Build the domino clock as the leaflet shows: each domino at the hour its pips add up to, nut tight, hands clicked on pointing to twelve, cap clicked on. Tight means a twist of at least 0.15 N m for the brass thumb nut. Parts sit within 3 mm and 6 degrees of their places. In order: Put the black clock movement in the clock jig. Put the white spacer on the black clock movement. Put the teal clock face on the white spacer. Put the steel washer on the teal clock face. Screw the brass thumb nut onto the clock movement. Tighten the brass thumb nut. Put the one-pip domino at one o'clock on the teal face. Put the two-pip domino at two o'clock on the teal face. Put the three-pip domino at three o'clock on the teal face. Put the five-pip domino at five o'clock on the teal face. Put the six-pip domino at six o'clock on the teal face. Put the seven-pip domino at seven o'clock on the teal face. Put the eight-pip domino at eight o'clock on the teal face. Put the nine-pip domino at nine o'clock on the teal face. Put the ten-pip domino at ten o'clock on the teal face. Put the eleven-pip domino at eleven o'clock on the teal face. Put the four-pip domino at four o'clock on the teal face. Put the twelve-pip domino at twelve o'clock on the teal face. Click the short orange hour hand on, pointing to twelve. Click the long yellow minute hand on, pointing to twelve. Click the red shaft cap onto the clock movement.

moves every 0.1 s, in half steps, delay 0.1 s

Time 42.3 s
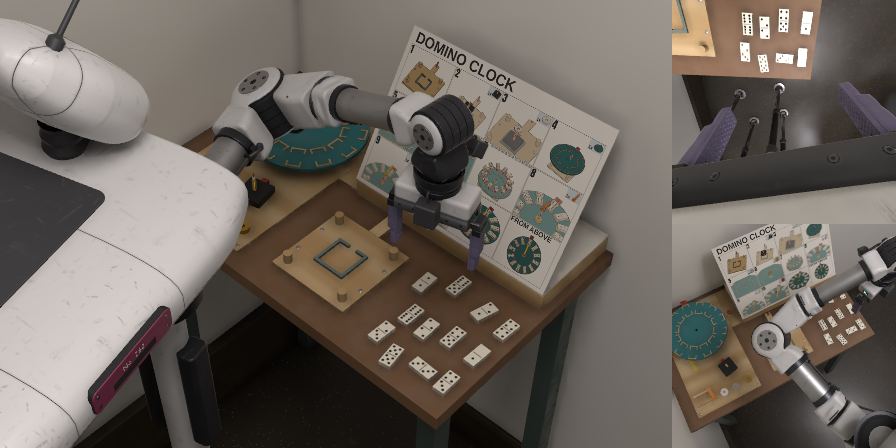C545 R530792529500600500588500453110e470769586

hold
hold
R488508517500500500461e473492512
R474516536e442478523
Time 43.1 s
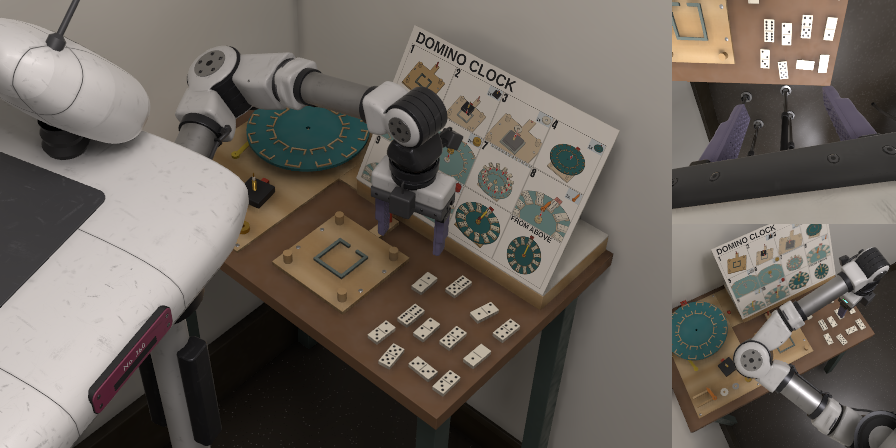C545 R521798542500600500588500452072e453763591

R436538589500502500500e382498515
R438538587e389500506
R438538589e394510502
R436540589500502500500e403532501
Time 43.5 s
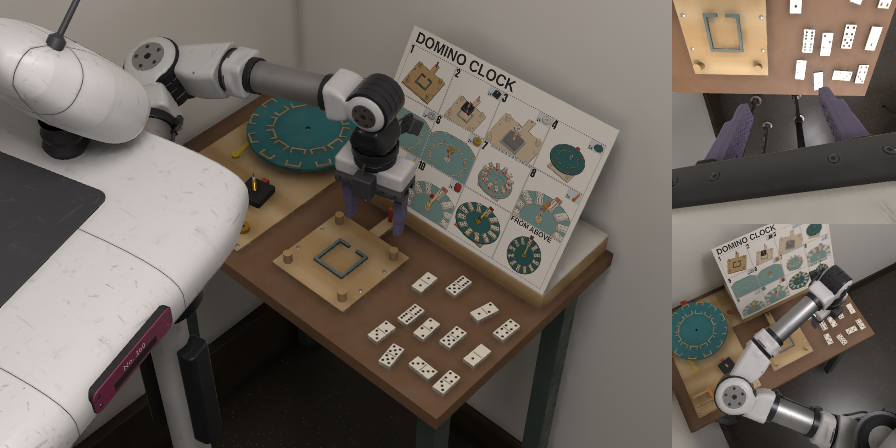C545 R508806560501600500587499451071e429761594

R436540589e406540497
R436540589
R437538587501502503500
R438538587
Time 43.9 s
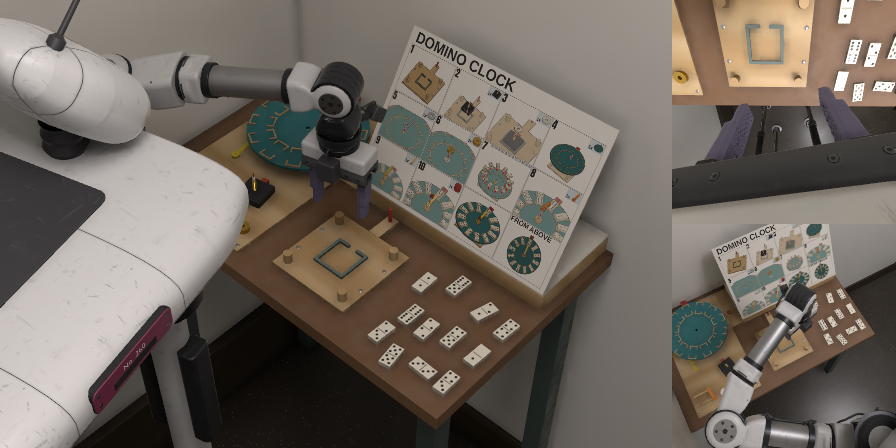C545 R495814577501600499587499450071e409768593

R438538589
R436540589
R437540587500502500500
R438538587
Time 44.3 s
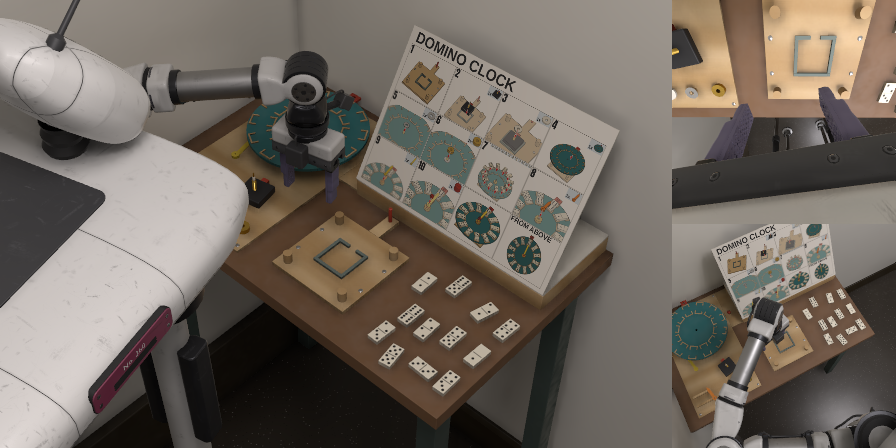C545 R482822595500600499586500449071e395774590

R438538589
R436538589502502501500
R437540587
R439542586
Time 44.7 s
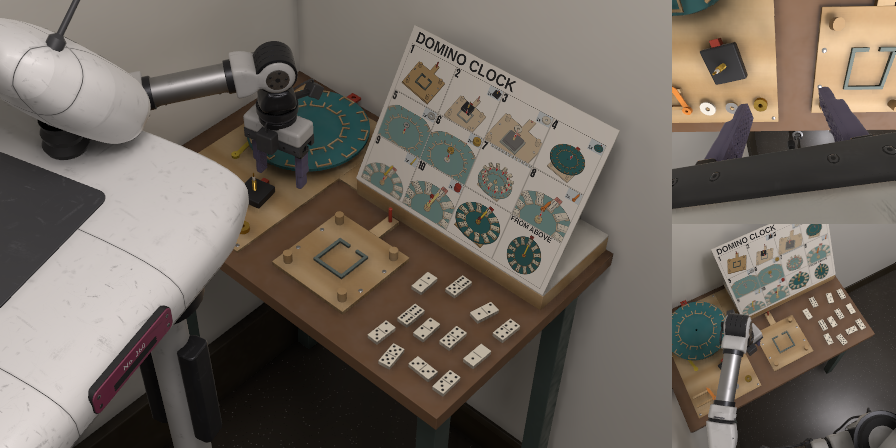C545 R468830612500600499585500448071e385779585

R442550582
R450558572502502501500
R468560547
R485554520
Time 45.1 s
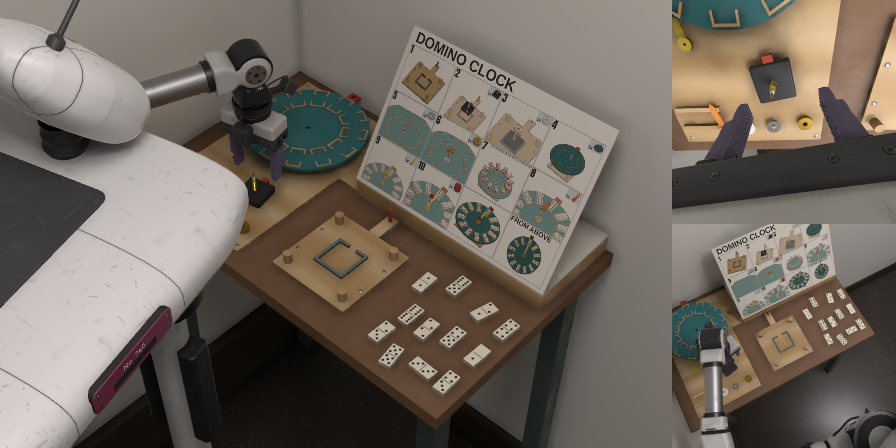C545 R457841627500600500585500447071e380784583

R496534505
hold
hold
hold
hold
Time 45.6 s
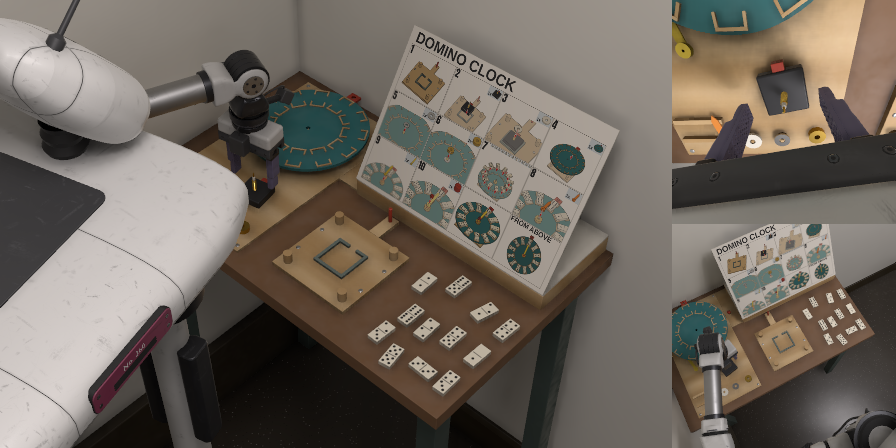C545 R456846629500600500585500447071e380788582

R501516498
R499532497
R499544497e496530494
R498540499
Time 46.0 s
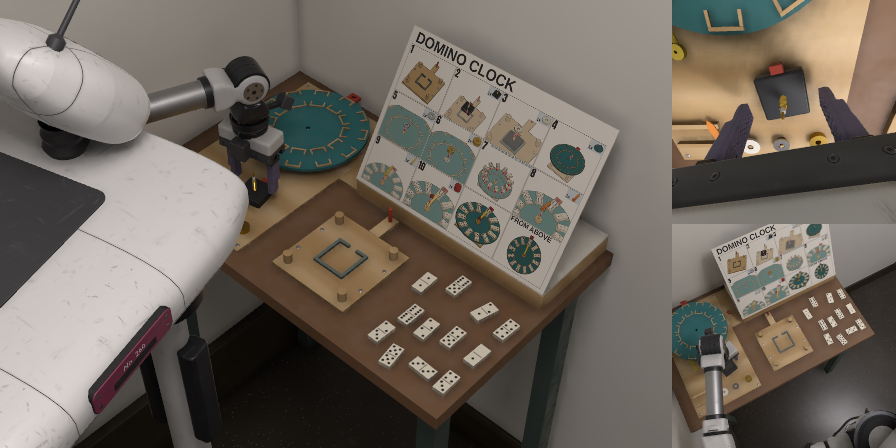C545 R456850628500600500585500447071e380789582

R500528500
R500514500
R502504501501500498500
hold
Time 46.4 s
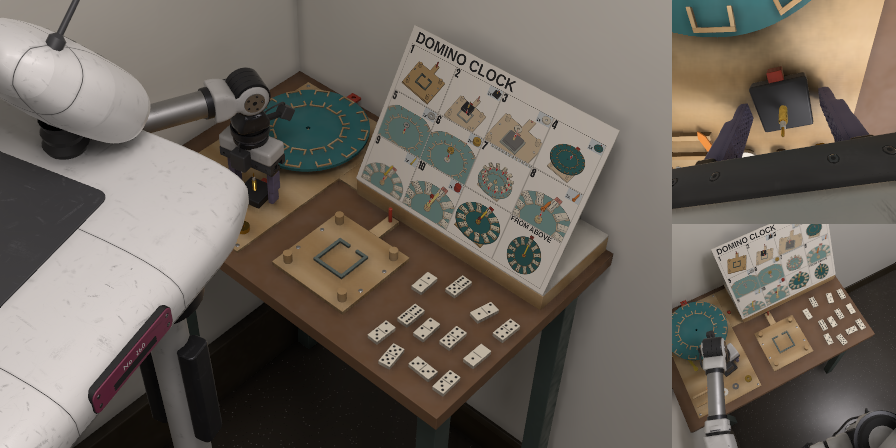C545 R456855628500600500585500447071e380793582

hold
R500500500500500500460
R500500500500500500460
R500500500500500500460
hold
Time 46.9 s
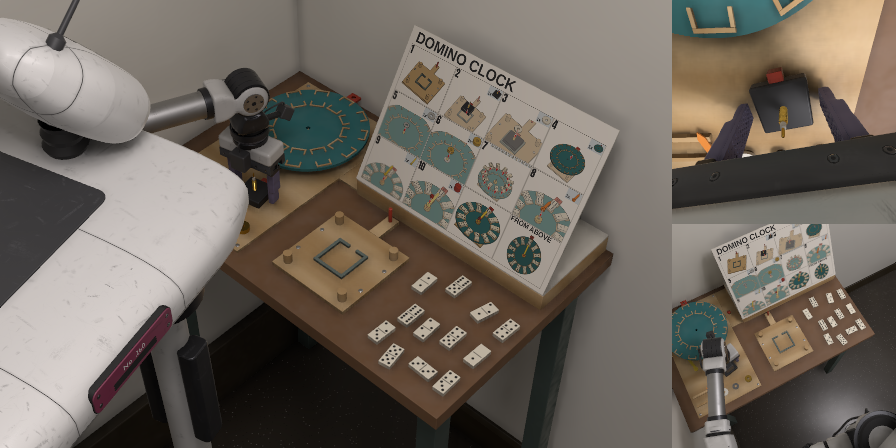C545 R456855628500600500585500447064e379793582

R500500500500500500460
R500500500500500500490
R500496500500500500490
R501478498500500500490
R504458493
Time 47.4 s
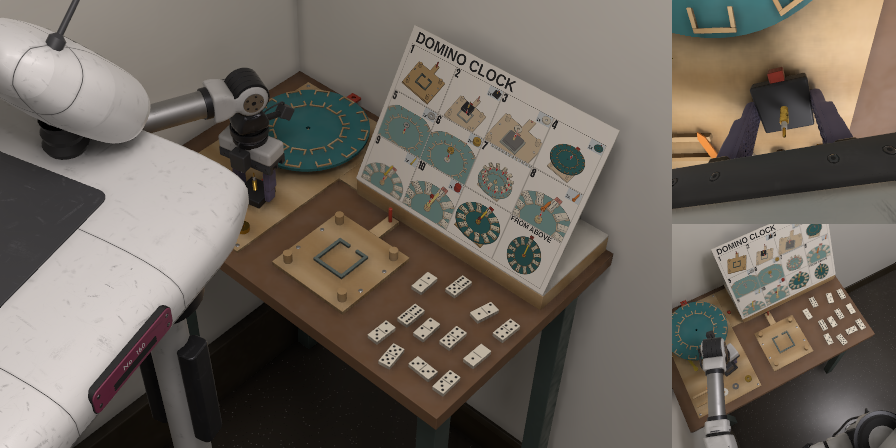C545 R456855628501600500585500447054e379793582

R526450471500504500500
R549458446500508500500
R568474425499510502500
R574490419497510501500
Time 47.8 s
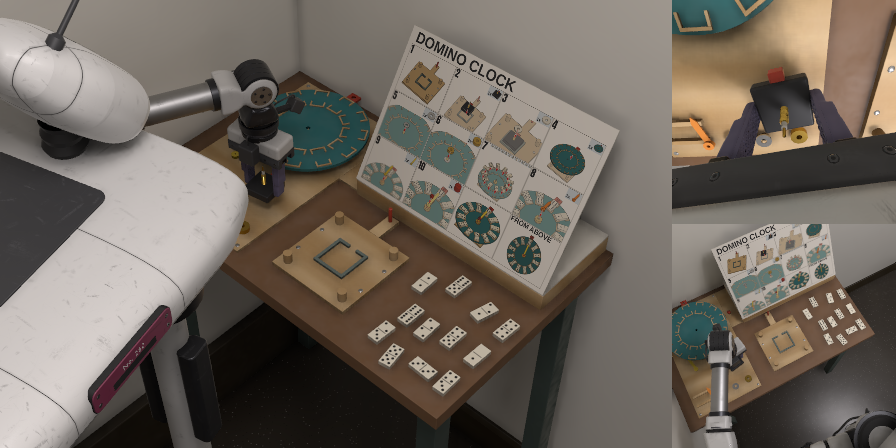C545 R463846621500600501583500444054e381789583

R577498416498512499500e543510522
R577500416500512500500
R577500416500512500500
R577500416500512500500
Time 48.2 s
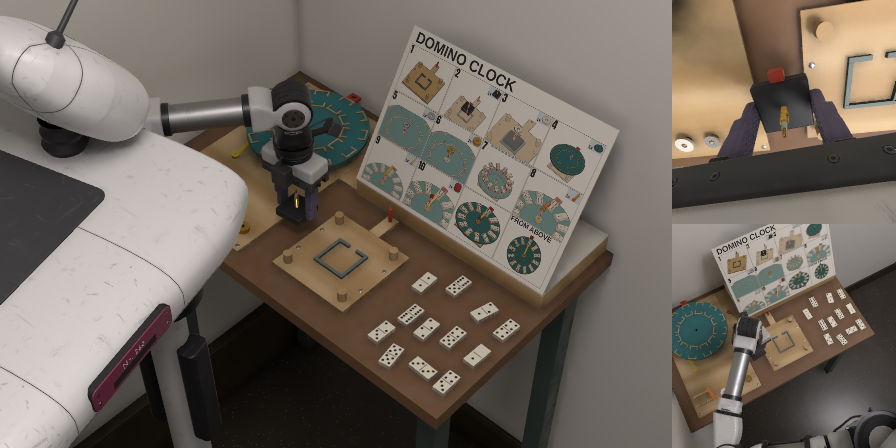C545 R478845605500600501578501438054e389789587

R577502417498510499500
R572504420498510499500
R552520443498508499500
R529534469
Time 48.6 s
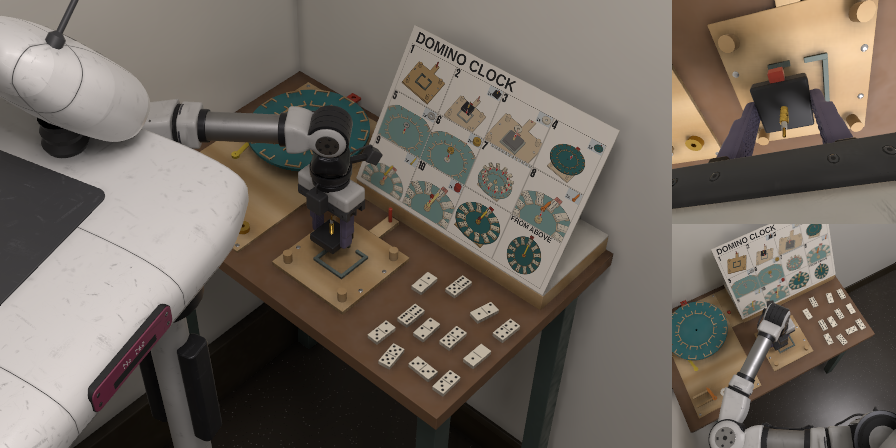C545 R493846589500600500573500432054e403789593

R509528490501502498500
hold
hold
hold
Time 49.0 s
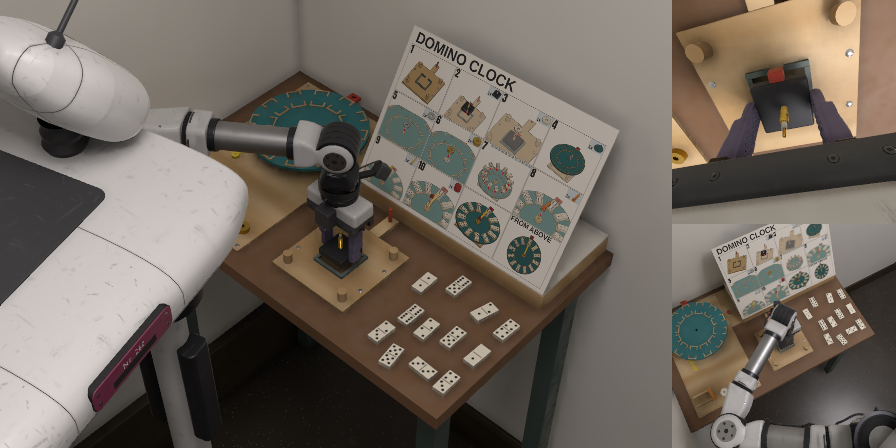C545 R496851587501600500572500431054e406791593

hold
R499502502
R499504502
R501508503
R502510501
R500512500e504512499
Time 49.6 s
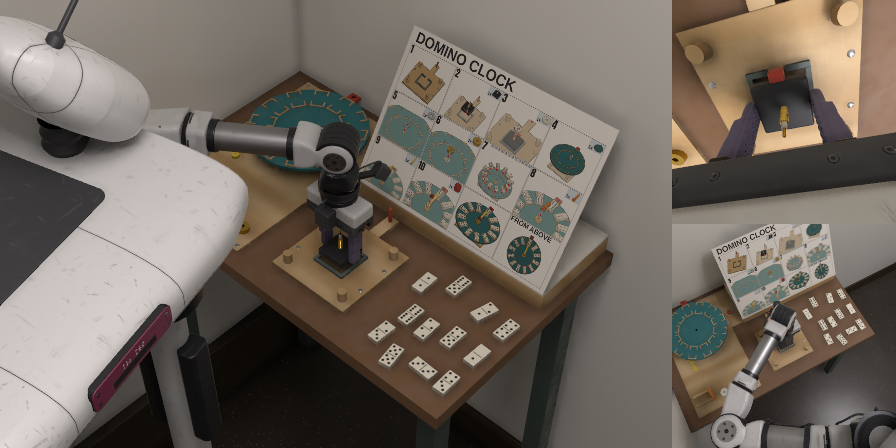C545 R496851587501600500572500431054e406791593

R500512500
R499512502
R500510500
R500510500
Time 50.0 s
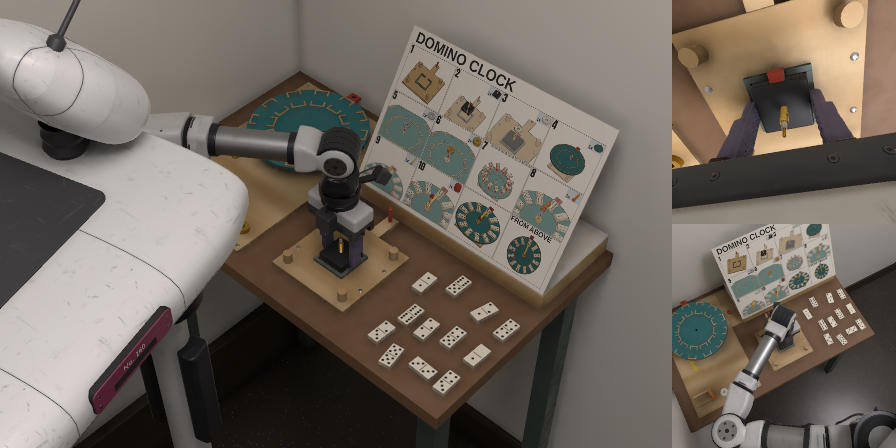C545 R496854587501600500572500431054e406793593

hold
R500504500
hold
hold
R500500500
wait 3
R500500500500500500510
R500500500500500500508
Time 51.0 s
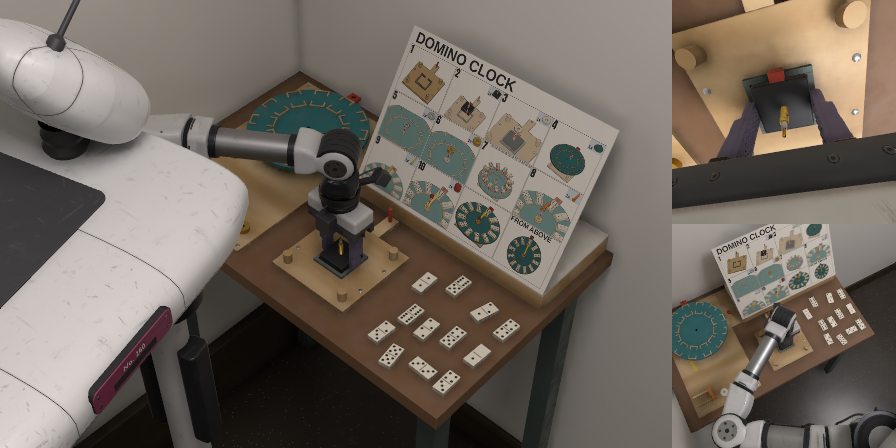C545 R496855587501600500572500431054e406794593

hold
hold
R500498500
R500480500
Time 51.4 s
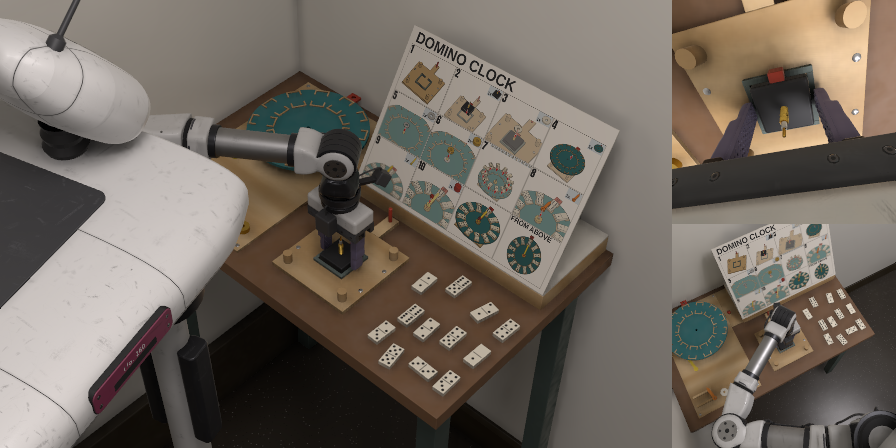C545 R496855587501600500572500431062e406794593

R497458501
R487430506499496502500
R472418514499490502478
R445436533500480500500
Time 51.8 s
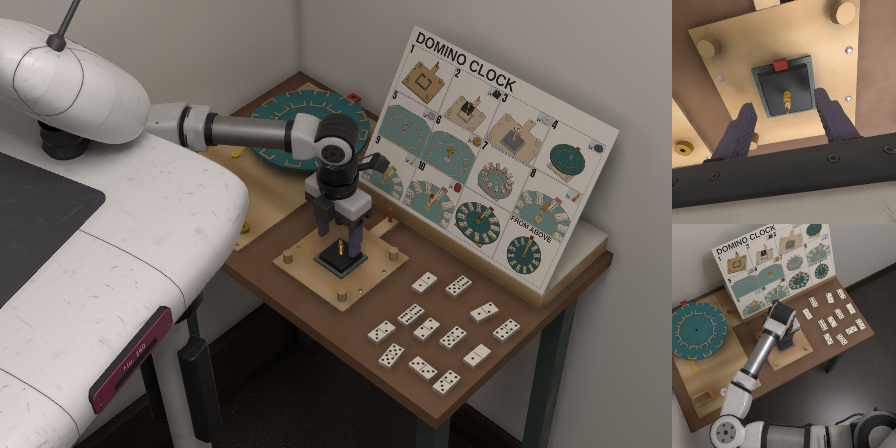C545 R494845588500600500574500432055e405790593

R420470548500470500500e416492473
R402494557500464500500e405504463
R401500559500464500500e410506459
R401498559500464500500e415502456
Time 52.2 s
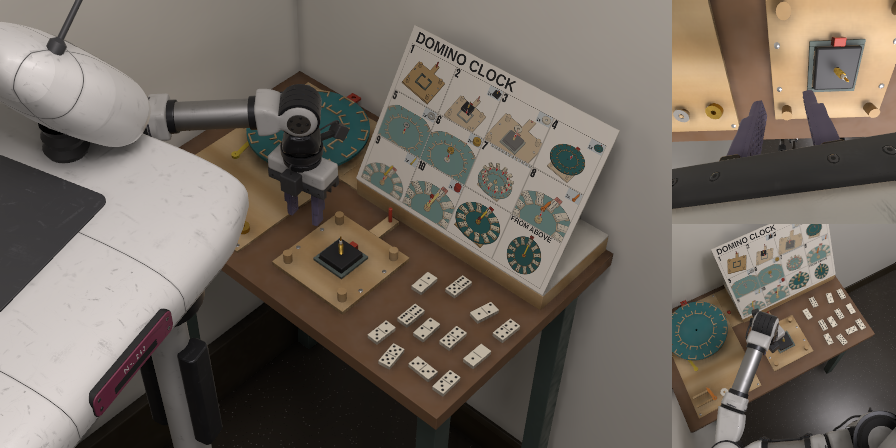C545 R478839597500600500586500449040e391786589

R401500559500464500500
R401504559499464502500
R403498559500464500500
R402500557500464500500
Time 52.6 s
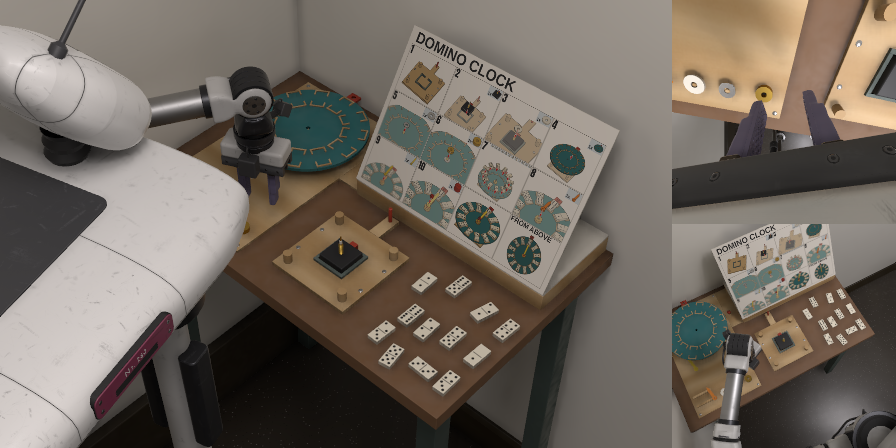C545 R458839608500600500596500472040e375786579

R402502557500464500500
R406514556499466502500
R417530551499470502500
R443544532500480500500
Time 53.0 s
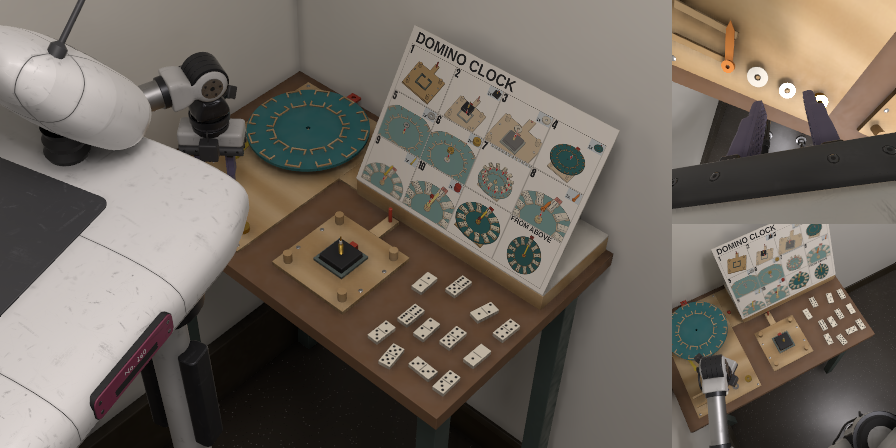C545 R439840619500600500600500496040e365786571

R472548516502490501500
R492532504
Re503514499
R500500500500500500500
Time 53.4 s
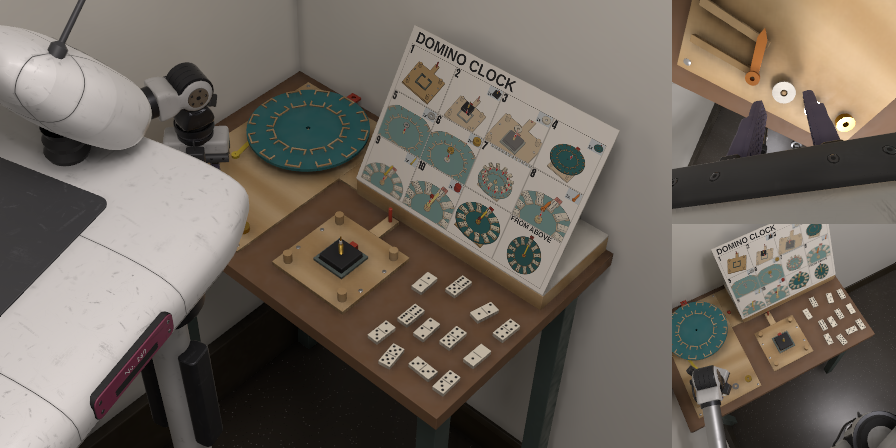C545 R433848622500600500600500503040e362790567

hold
hold
hold
hold
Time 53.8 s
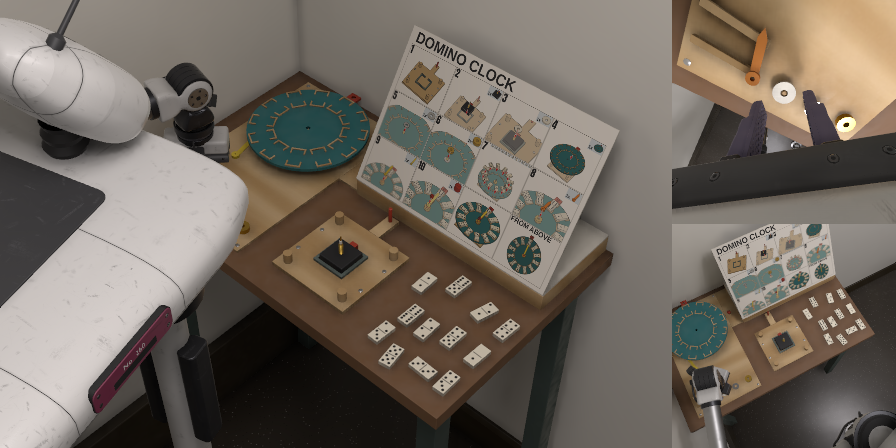C545 R433848622500600500600500503040e362791567

R502498501
hold
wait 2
R500514500
R500528500
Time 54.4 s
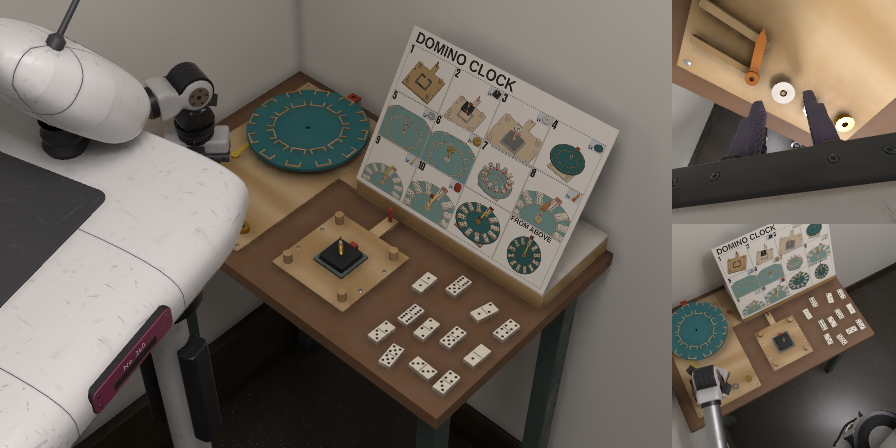C545 R433848622500600500600500503040e362791567

R500536500
R498532499
R498522499
R500512500
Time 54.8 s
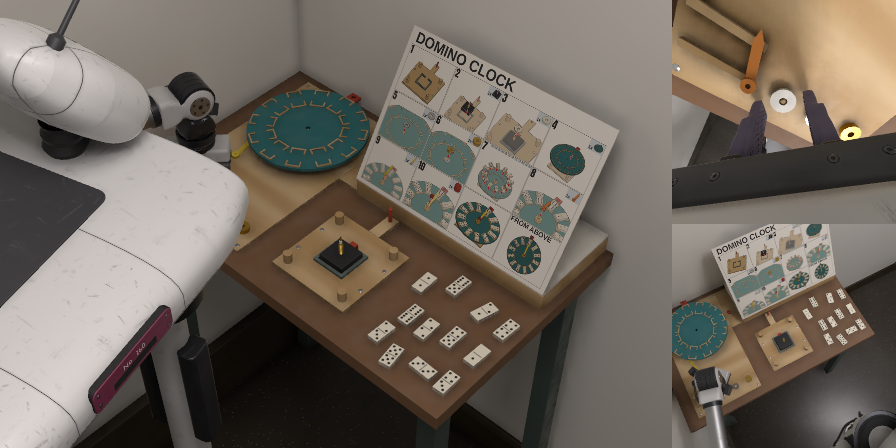C545 R433853622500600500600500503040e363794567

hold
hold
R500500500500500500460
hold
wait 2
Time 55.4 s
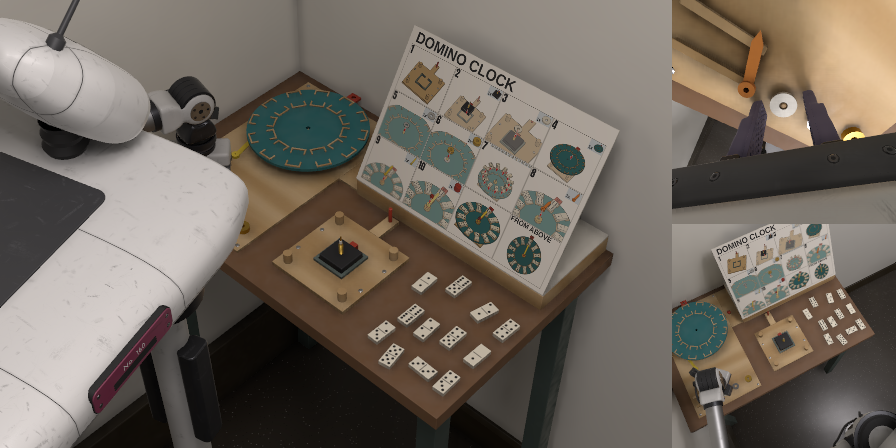C545 R433855622500600500600500503040e363795567

hold
hold
R500496500
R500480500
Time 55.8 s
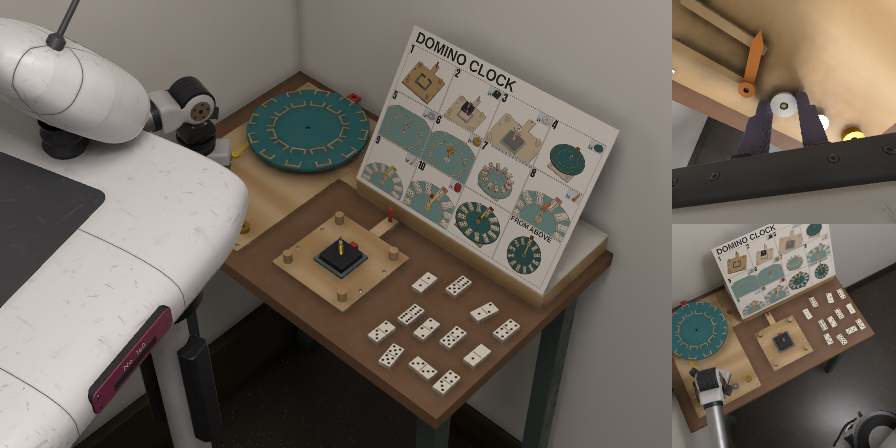C545 R433855622500600500600500503027e363795567

R501456498
R508428494
R521414488
R549430472
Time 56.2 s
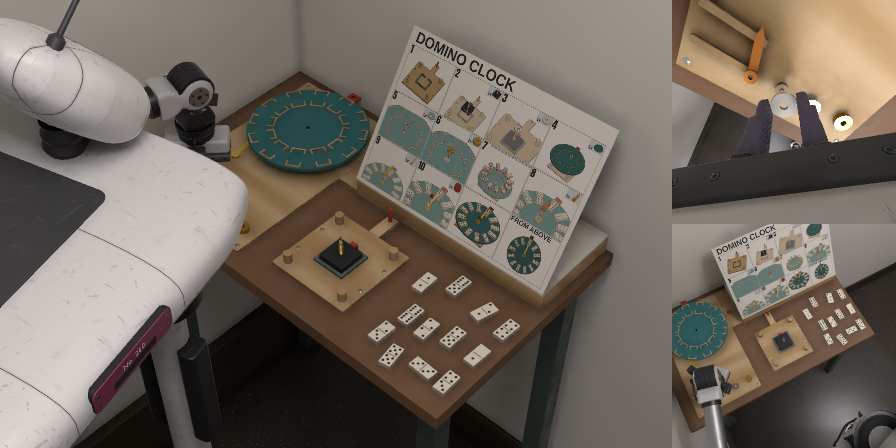C545 R434845622500600500600500503027e362790567

R575458457
R590484447e540498538
R595494444
R596500443
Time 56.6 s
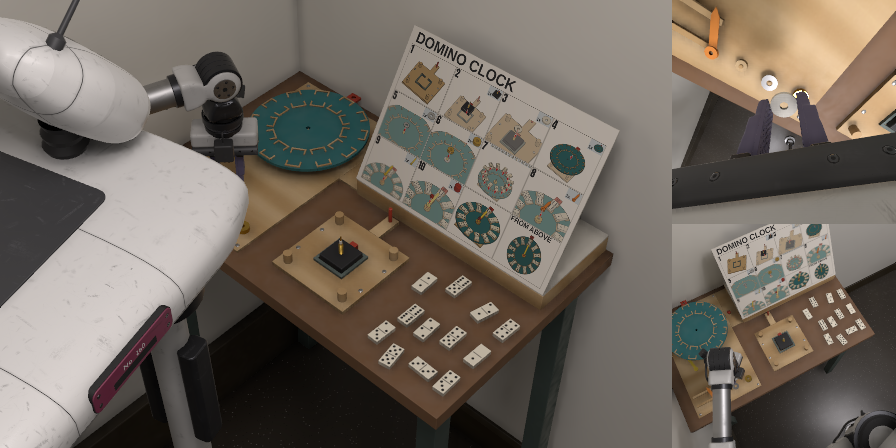C545 R449837613500600500600500503027e368785573

R597500441
R596500443
R596500443
R596500443
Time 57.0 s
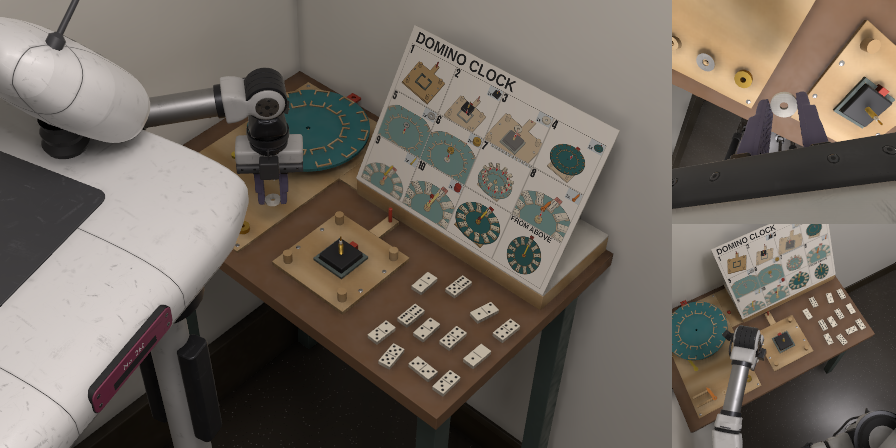C545 R469837602500600500600500503027e380785582

R596500443e588504541
R595500444
R590502447
R567514461
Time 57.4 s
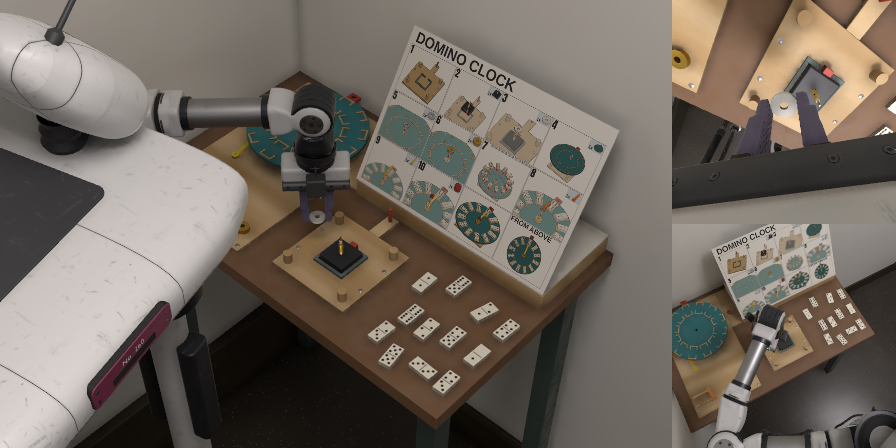C545 R488837591500600500600500503027e397785591

R541522475
R516520488
hold
hold
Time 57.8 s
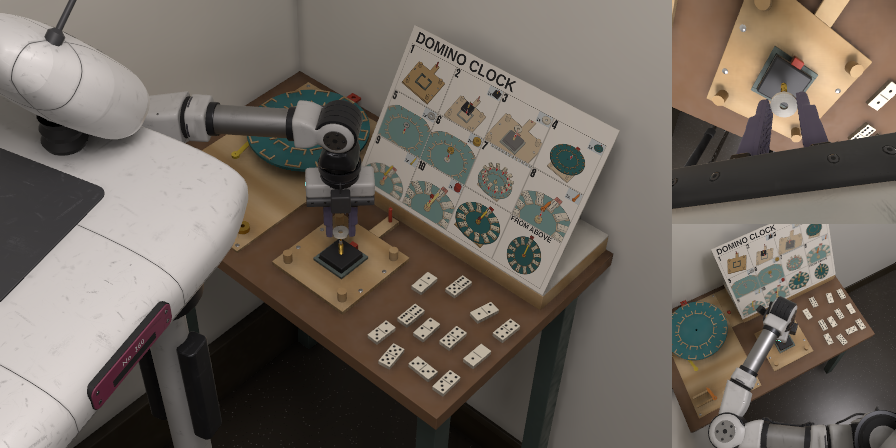C545 R496840587500600500600500503027e407786594

hold
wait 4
R499502502
R499504502
R499508502
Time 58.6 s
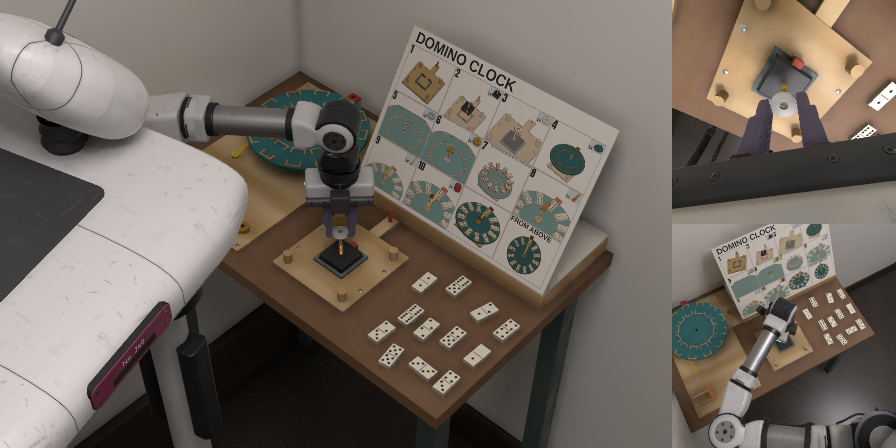C545 R496840587500600500600500503027e406786594

R500510500
R500512500
R500512500
R500514500
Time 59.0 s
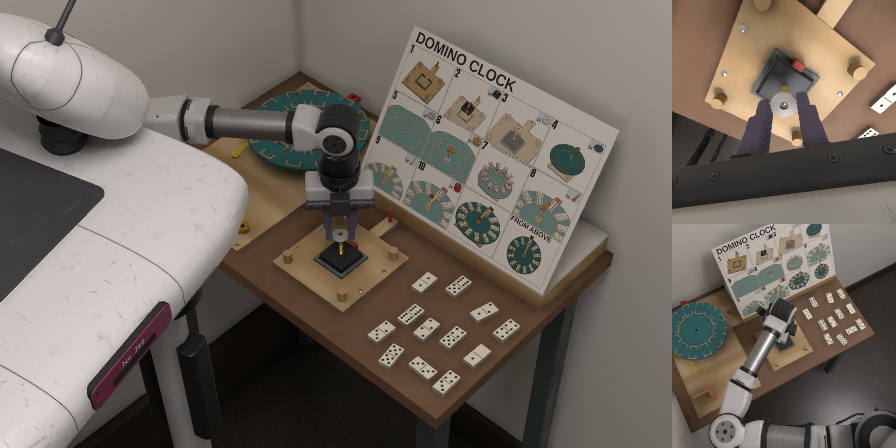C545 R496842587500600500600500503027e406787594

R502512501
R502512501
R500512500
R500512500
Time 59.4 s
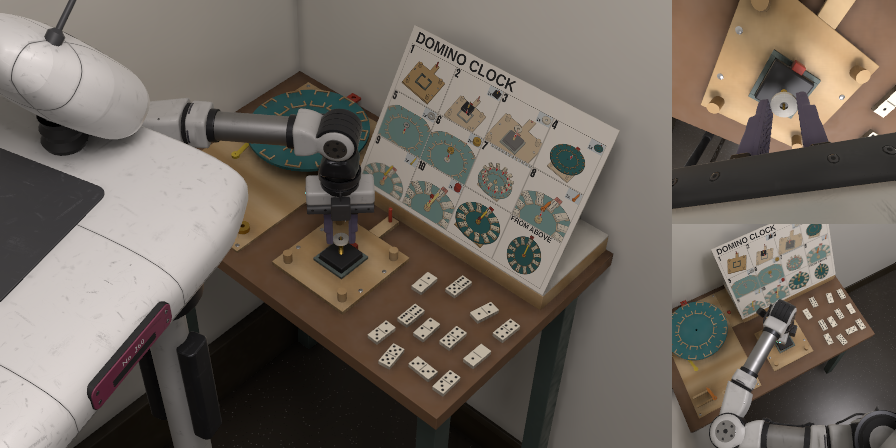C545 R496845587500600500600500503027e406788594

R500512500
R500512500
R500512500
R500512500
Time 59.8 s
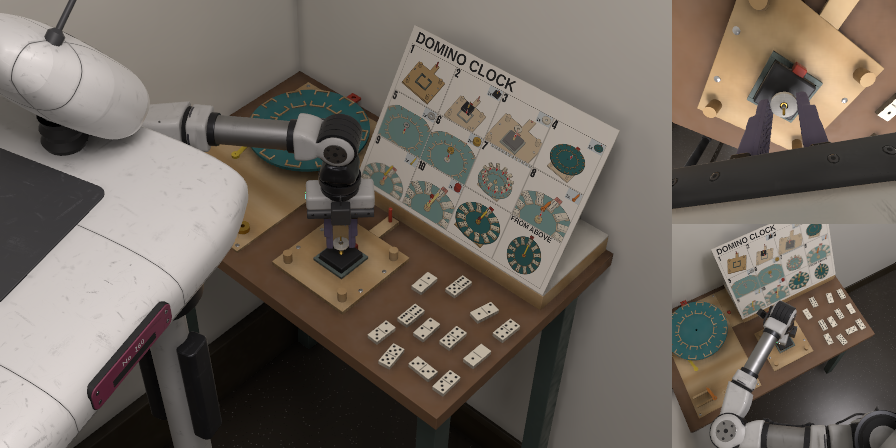C545 R496847587500600500600500503027e406789594

R500512500
R500514500
R500514500
R500512500
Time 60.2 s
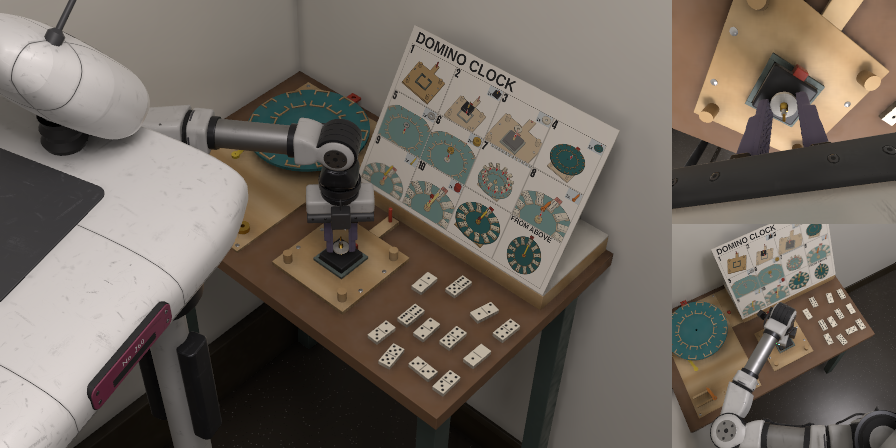C545 R496850587500600500600500503027e406790593

R500510500
R500512500
R500512500
hold
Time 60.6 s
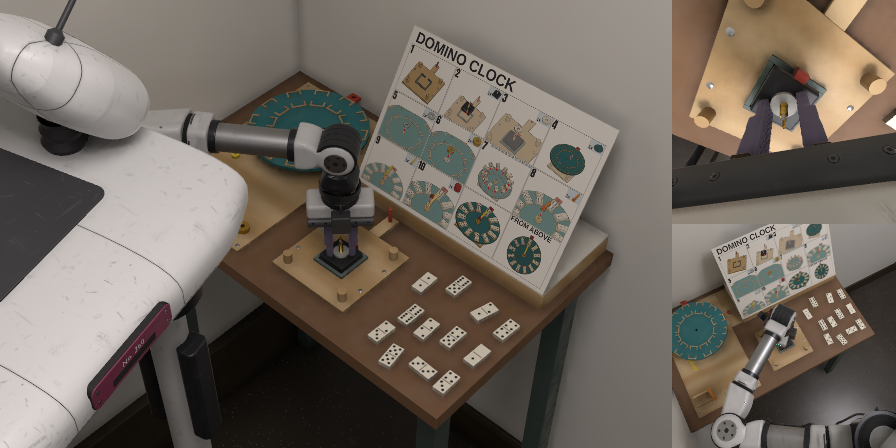C545 R496852587500600500600500503027e406791593

R500500500
hold
hold
hold
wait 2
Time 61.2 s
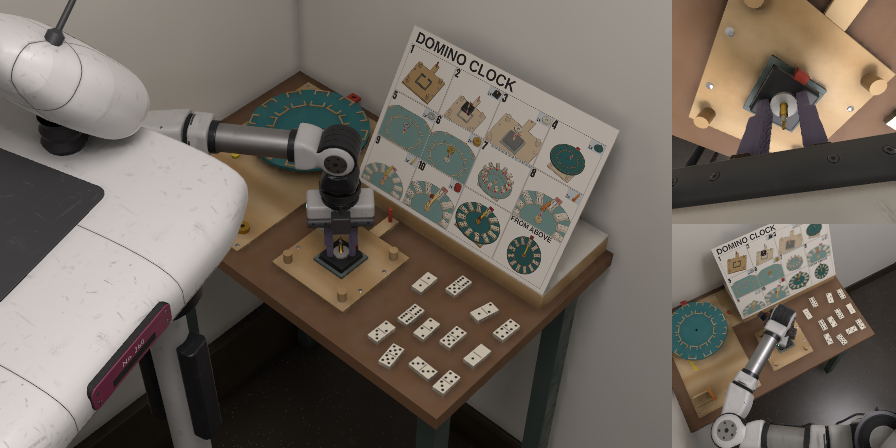C545 R496852587500600500600500503027e406792593

R500500500500500500510
R499500502500500500508
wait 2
R500496500
R501478498
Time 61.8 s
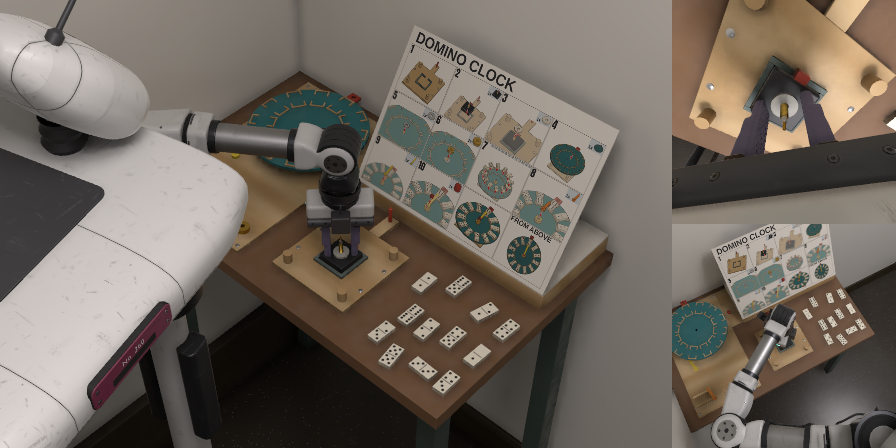C545 R496852587500600500600500503035e406792593

R497456503
R489436520500494500500
R480432542500486500526
R469452570500476500500
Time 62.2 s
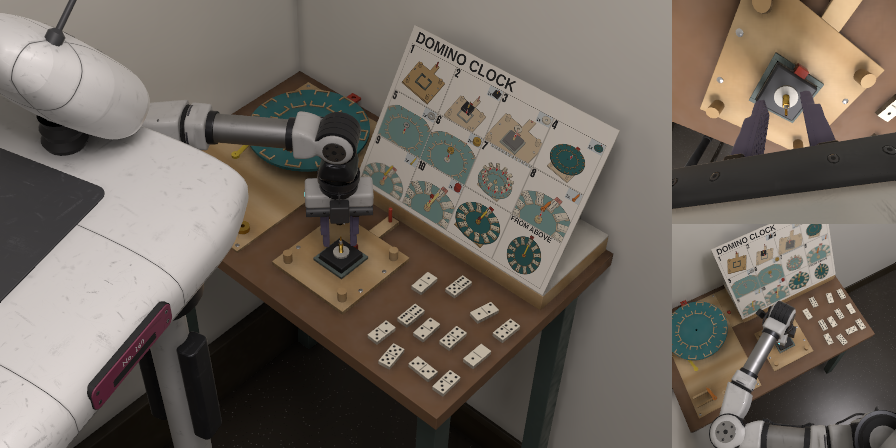C545 R495845588500600500600500504035e405787593

R461480588500470500500
R456498599500466500500
R454500599500466500500e470504490
R454500599500466500500
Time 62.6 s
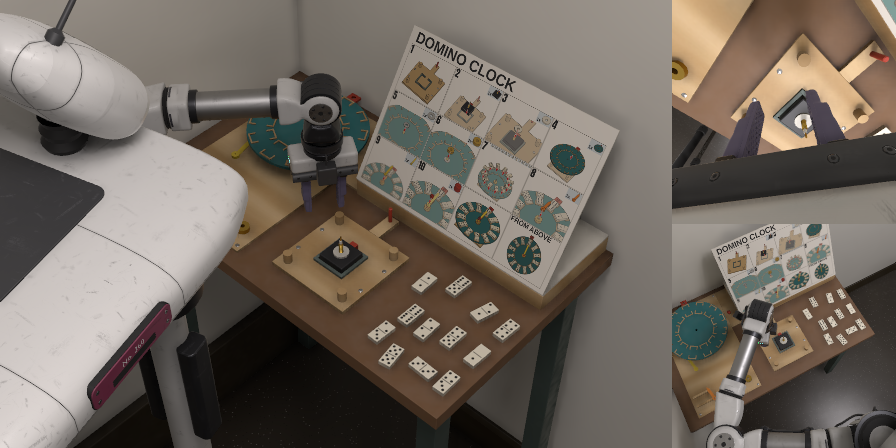C545 R487839604500600500597500523053e399784592

R453500601500466500500
R455498601500466500500
R453502601502466501500
R455502601502466501500
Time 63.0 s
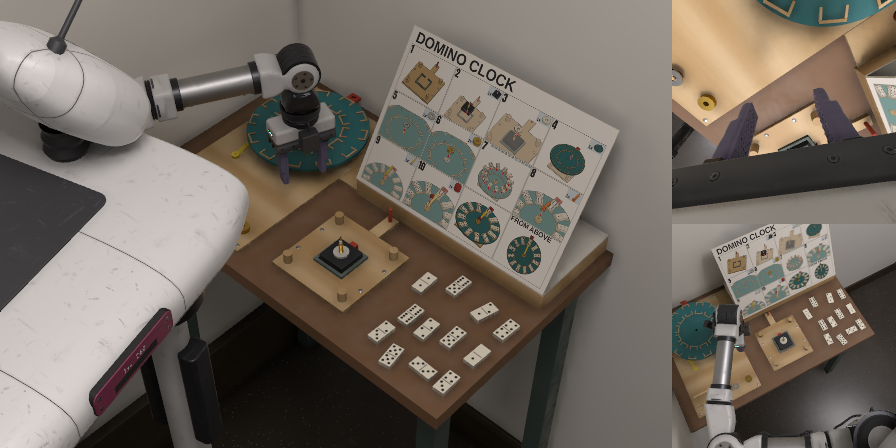C545 R478838624500600499589500545061e395784590

R455500601502466501500
R456500597500466500500
R459506590500470500500
R471522564502480501500
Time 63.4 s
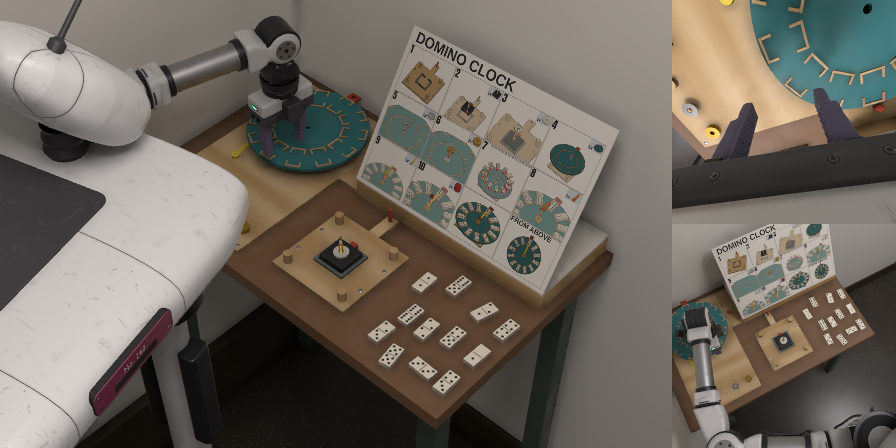C545 R468839644500600499576500565061e396783591

R484532537502488501500
R496524513
hold
hold
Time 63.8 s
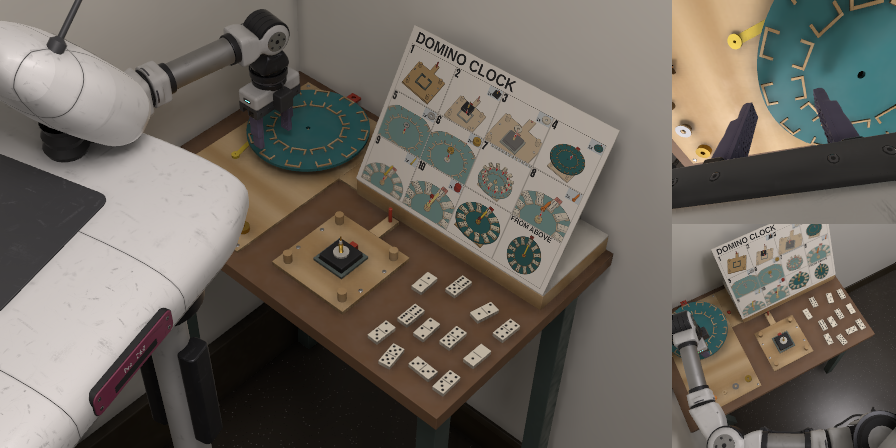C545 R463843653500600500568500573061e399785592

hold
R500504500
R500516500
R500528500
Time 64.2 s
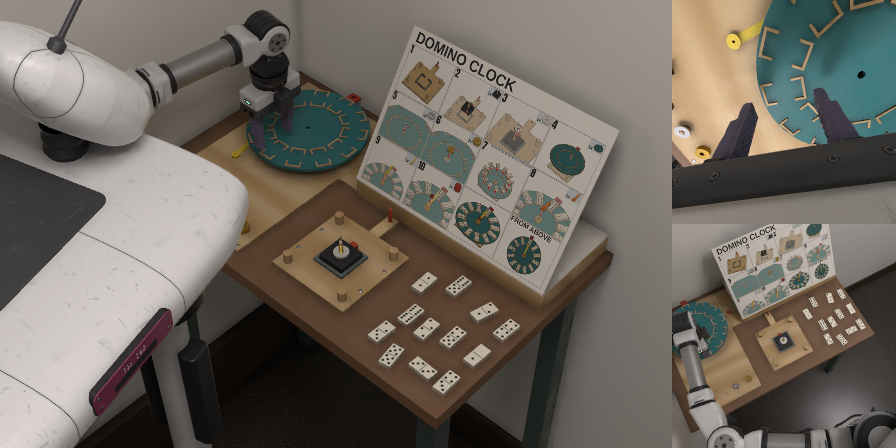C545 R464843653500600500569500573061e399785592

R500536500
R500536500
R500526500
R500512500
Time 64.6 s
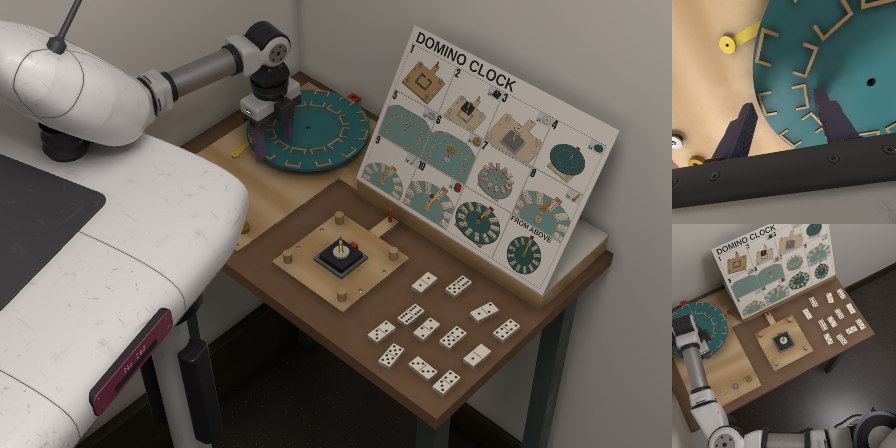C545 R464850653500600500569500573061e399788592

hold
hold
R500500500500500500460
R500500500500500500460
R500500500500500500460
